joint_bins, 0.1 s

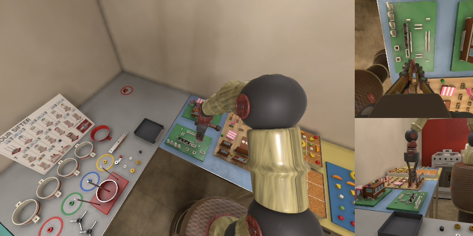R joints -18 13 32 102 0 33 -57, 509 159 126, 0 0 -100, 97 -25 0, 6. Torso joints 273. Base. Camera 49 209 935, 57 12 -81, 21 -98 0

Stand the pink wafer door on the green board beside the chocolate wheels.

124 130 130 128 128 124 131 14 128 128 128 128
